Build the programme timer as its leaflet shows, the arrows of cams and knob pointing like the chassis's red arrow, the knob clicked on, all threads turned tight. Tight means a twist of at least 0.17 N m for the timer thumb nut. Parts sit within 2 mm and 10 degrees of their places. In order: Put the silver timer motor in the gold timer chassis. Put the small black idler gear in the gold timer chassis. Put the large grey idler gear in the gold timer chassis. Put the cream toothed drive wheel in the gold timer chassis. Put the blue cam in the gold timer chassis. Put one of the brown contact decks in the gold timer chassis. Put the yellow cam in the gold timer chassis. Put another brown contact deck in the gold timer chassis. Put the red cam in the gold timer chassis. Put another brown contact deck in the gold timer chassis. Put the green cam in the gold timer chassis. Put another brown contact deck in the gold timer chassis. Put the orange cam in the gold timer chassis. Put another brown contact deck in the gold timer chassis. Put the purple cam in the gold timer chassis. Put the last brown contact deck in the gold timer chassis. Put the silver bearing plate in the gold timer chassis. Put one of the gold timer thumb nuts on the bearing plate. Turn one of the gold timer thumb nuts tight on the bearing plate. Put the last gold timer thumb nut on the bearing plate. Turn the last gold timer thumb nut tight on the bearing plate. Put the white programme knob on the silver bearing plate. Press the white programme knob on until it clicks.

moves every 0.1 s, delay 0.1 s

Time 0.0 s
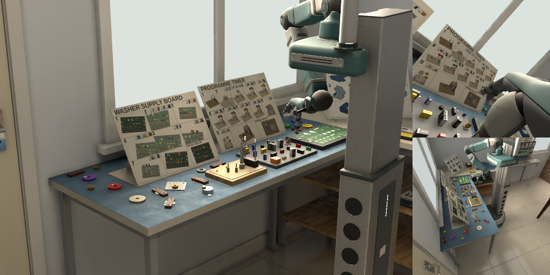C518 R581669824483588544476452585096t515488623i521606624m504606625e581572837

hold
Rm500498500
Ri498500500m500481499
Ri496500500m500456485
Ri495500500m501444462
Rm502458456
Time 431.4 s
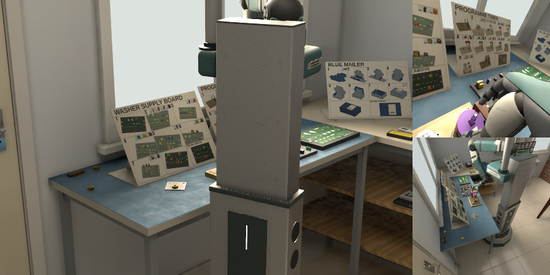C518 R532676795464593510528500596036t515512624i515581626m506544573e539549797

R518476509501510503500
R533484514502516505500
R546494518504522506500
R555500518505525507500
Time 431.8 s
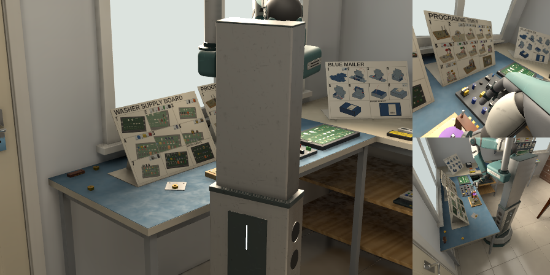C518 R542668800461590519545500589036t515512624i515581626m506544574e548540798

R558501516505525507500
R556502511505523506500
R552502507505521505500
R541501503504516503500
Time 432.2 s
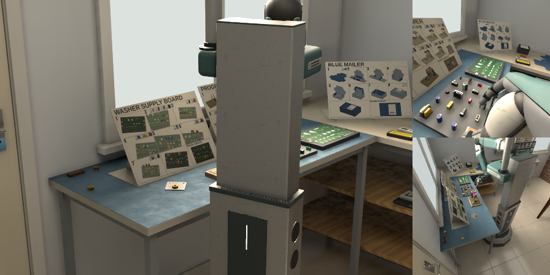C518 R564668807463584539573501568036t515512624i515581626m506544574e569543797

R529501502503510502500
R515501500502505500500
R506500499501502500500
hold
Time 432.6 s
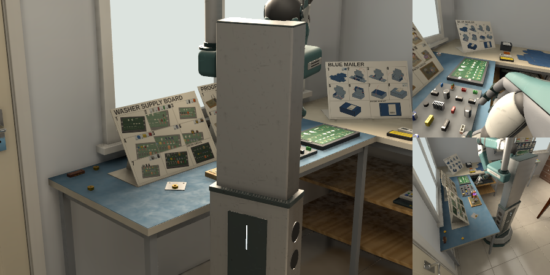C518 R575668808467582547581500558036t515512624i515581626m506544574e579545795

hold
hold
R500500500 B502500506
B505500516
B508500529
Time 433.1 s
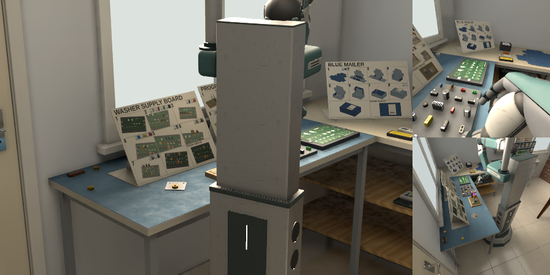C518 R574668808466582547581500558036t515512624i515581626m506544574e580545795

B511500540
R499500501 B514501550
B517501559
B519501566
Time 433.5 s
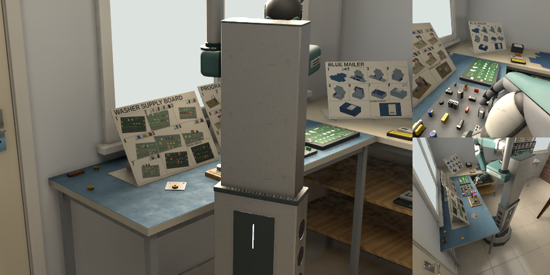C518 R564668815461582543574500567036t515512624i515581626m506544574e571545802

B521501571
B522502577
R499500500 B522502580
B523502580
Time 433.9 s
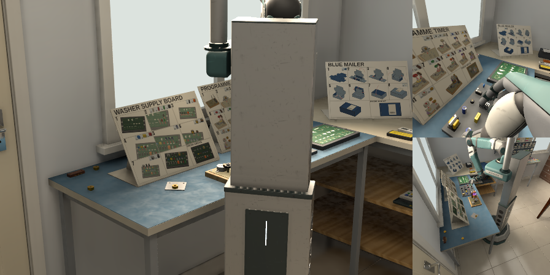C518 R544668824453582534559500581036t515512624i515581626m506544574e553545813

B523502577
B522502575
B520502571
B519501565
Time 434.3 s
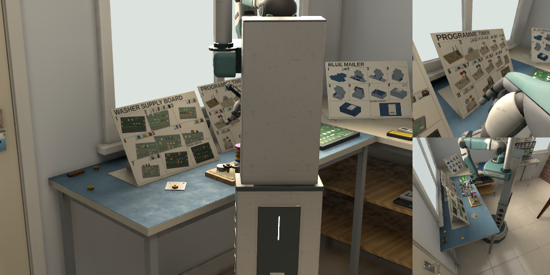C518 R519668829446582522538500592036t515512624i515581626m506544574e531545820

B517501558
R501500500 B514501550
B511501541
B508501528
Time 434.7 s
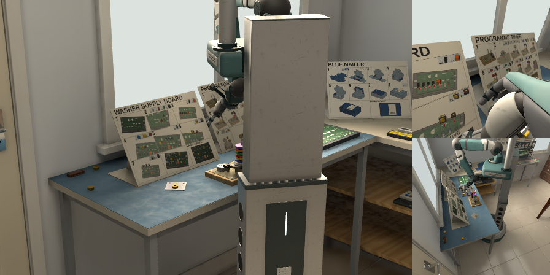C518 R500668828443582512521500598036t515512624i515581626m506544574e513545822

B505501517
R501500500 B501501505
B495501495
B488501485
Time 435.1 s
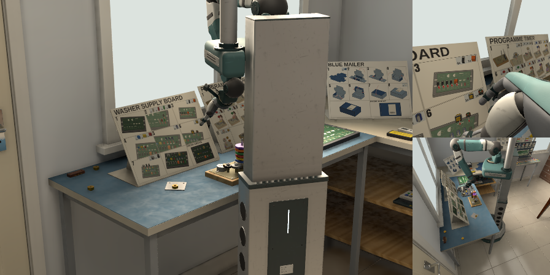C518 R494668827443582509516500599036t515512624i515581626m506544574e508545822

B480501477
R501499499 B472501469
B464502461
B458502452
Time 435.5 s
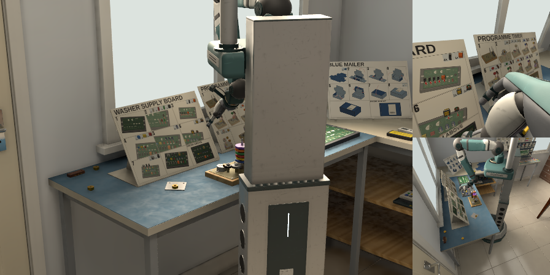C518 R505668823444582514525500597036t515512624i515581626m506544574e520545814

R501499499 B452502445
B447503439
R501500500 B443504431
B439504426
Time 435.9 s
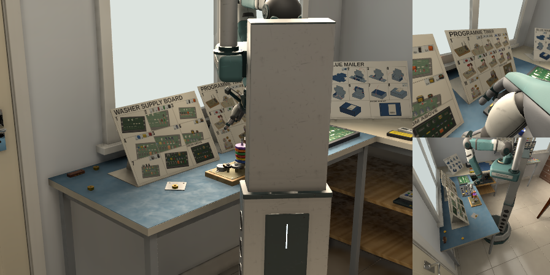C518 R522668811447582522539500592036t515512624i515581626m506544574e534545802

R501500500500500500500 B435505423
B433505419
B432506418
B432506418
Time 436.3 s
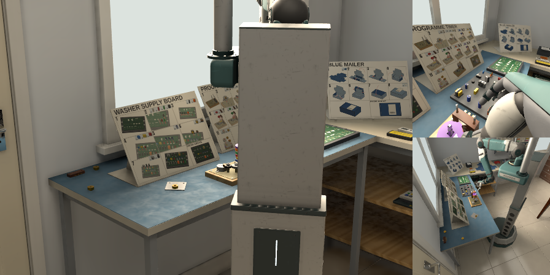C518 R545668788454582534559500581036t515512624i515581626m506544574e554545777

B433506419
B435505423
B437505425
B440505429
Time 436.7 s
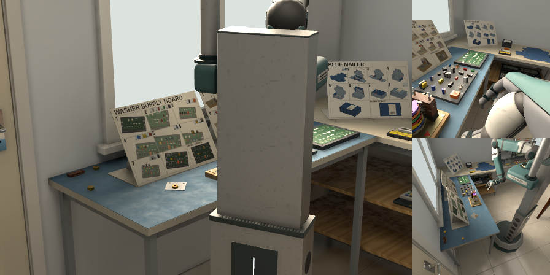C518 R563668759463582544577500564036t515512624i515581626m506544574e569545746

B444504434
B449503443
B455503449
R500500501 B461502455
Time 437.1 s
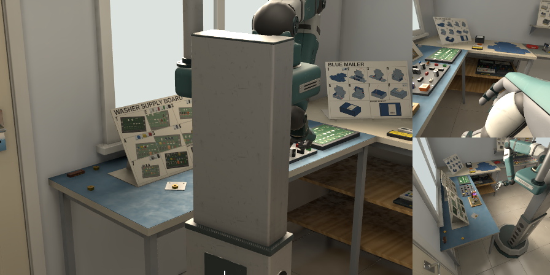C518 R572668732473582551589500546036t515512624i515581626m506544574e575545718

R500500501 B468502465
B475501474
B483501483
R500501501 B491501492
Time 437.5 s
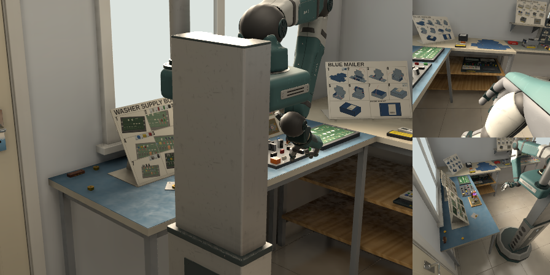C518 R574668715480582554594500535036t515512624i515581626m506544574e576545700

R500501501 B497501496
B496501494
B490501487
B482501480
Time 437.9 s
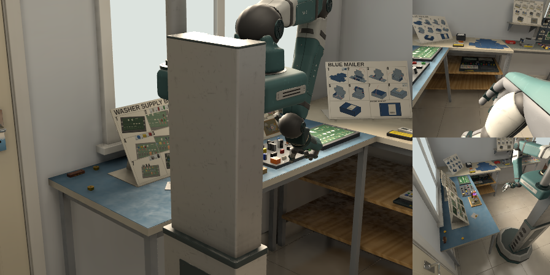C518 R574668713480582554594500534036t515512624i515581626m506544574e575545699

B475501478
B470501475
B464501470
B459502464
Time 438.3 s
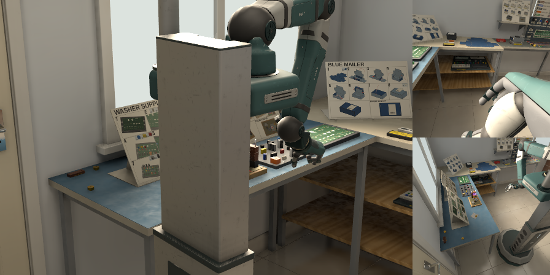C518 R574668701485582556597500526036t515512624i515581626m506544574e574545687

R500499499 B453502458
B449502454
B445502449
R500500500 B441503443
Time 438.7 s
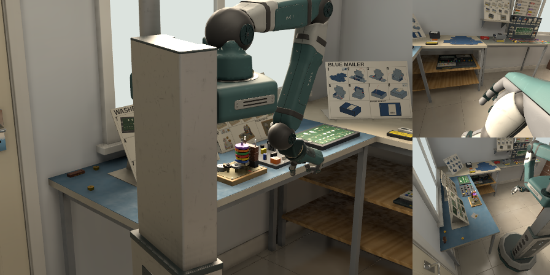C518 R569668678494582557599500510036t515512624i515581626m506544574e566545660

B436503438
B433503435
B432504432
R500500500 B430504428
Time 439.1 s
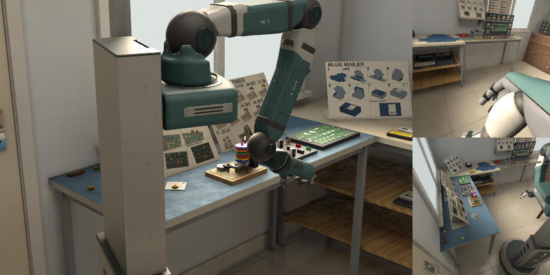C518 R560668653504582558600500493036t515512624i515581626m506544574e555545640

B427504427
B426504425
B426505422
B426505423
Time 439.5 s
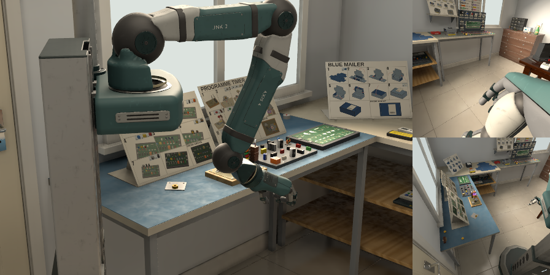C518 R542668625516582555596500472036t515512624i515581626m506544574e534545613

B426505425
B428505426
B429505426
B431505429
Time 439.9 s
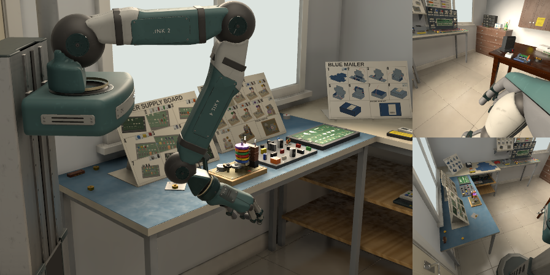C518 R518668600529582550587500450036t515512624i515581626m506544574e508545590

B434505432
B438504436
B441504441
B445503445
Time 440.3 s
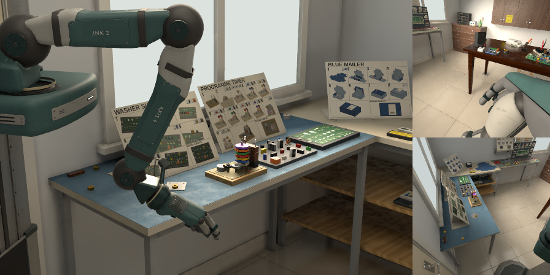C518 R491668583538582543575500433036t515512624i515581626m506544574e480545575

B449503450
B455503456
B460502461
B466502469
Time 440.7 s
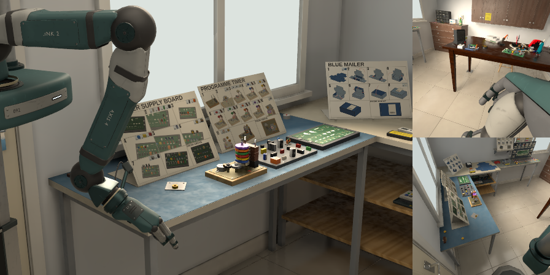C518 R469668573545582536563500422036t515512624i515581626m506544574e456545567

B472501475
B477501481
R501500501 B483501487
B490501492
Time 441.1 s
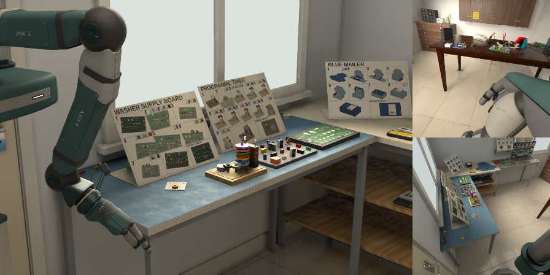C518 R455668570548582532556500417036t515512624i515581626m506544574e442545565

hold
B500501501
B501501504
B502501509
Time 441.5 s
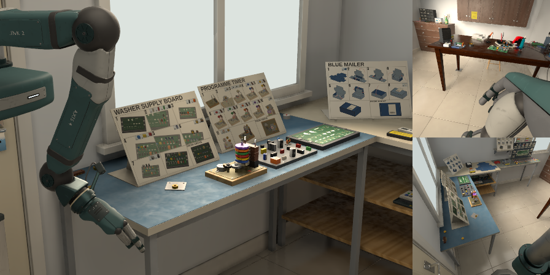C518 R454668571548582532555500417036t515512624i515581626m506544574e440545567

B503501516
B504501521
B504501526
B505501530
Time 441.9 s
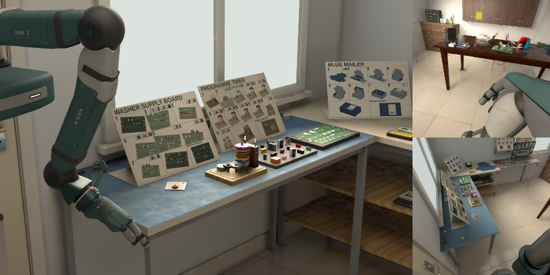C518 R456668575547582534559500419036t515512624i515581626m506544574e442545570

R500500501 B506501536
B506501540
B507501545
B508501550
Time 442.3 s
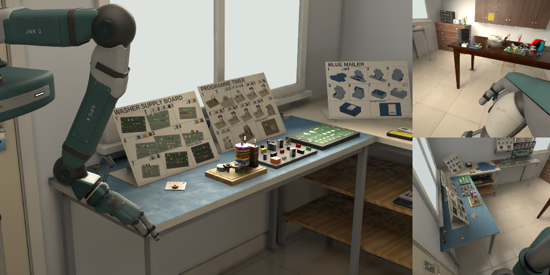C518 R460668586543582539567500426036t515512624i515581626m506544574e447545579

B508501554
B508501557
B509501561
B510501565
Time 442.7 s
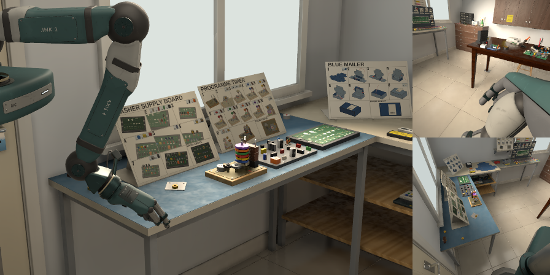C518 R465668605535582546580500440036t515512624i515581626m506544574e454545598

B510501568
B510501571
R499500501500500500500 B511502575
B512502577
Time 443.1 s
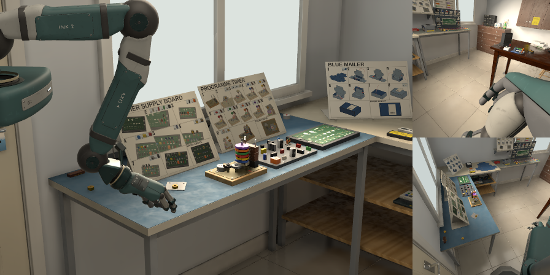C518 R466668624526582552589500455036t515512624i515581626m506544574e456545614

B512502578
B512502580
B512502582
B512502584
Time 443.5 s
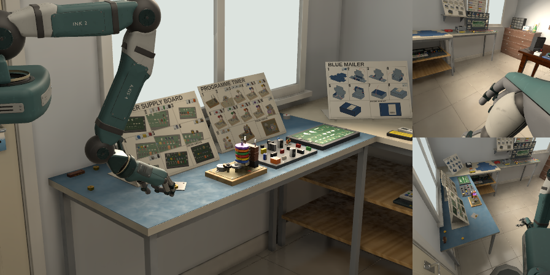C518 R462668650513582556597500478036t515512624i515581626m506544574e456545637

B512502585
B512502586
B512503587
B513503586
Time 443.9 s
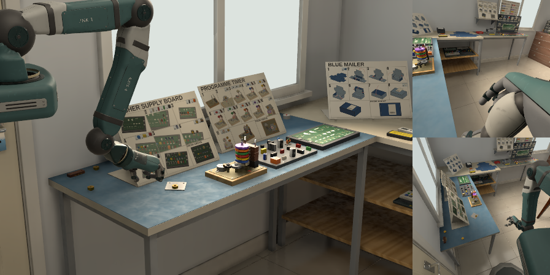C518 R451668675498582558600500503036t515512624i515581626m506544574e448545661

B513503586
B512503584
B511503584
B512503584
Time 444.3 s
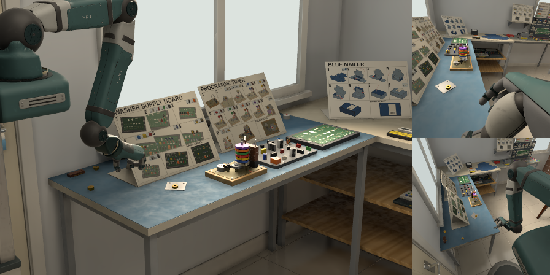C518 R434668697483582555596500529036t515512624i515581626m506544574e435545683

B512503583
B512503581
B511503579
B511503577
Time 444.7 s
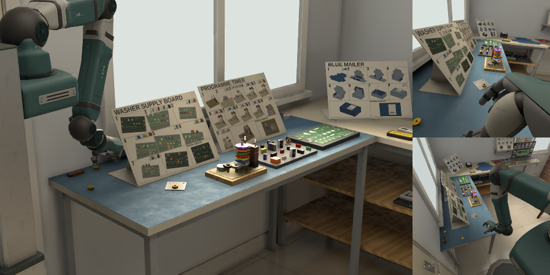C518 R413668714469582549585500552036t515512624i515581626m506544574e417545700

B511503576
B511503573
B510503570
B510503567
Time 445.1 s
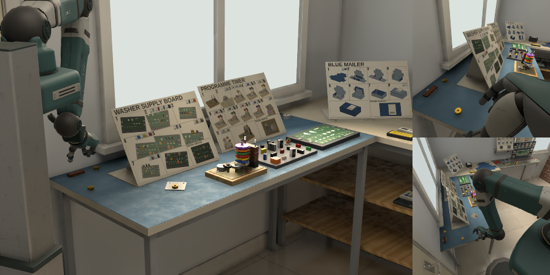C518 R390668723459582541571500571036t515512624i515581626m506544574e397545711

B509503564
B509503560
B508503557
B508503552
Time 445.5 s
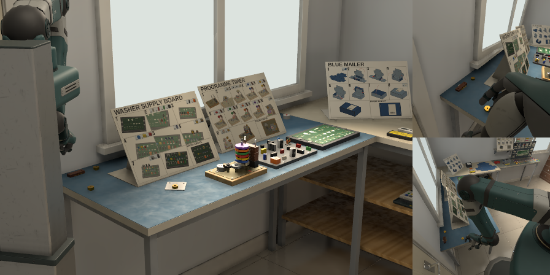C518 R370668727452582532556500583036t515512624i515581626m506544574e379545716

R501500500 B507503547
B507503543
B506503539
B506503536
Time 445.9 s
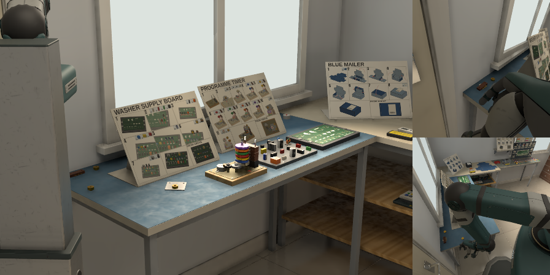C518 R354668728448582525543500590036t515512624i515581626m506544574e365545718

B505503530
B504503525
B503503520
B502503517
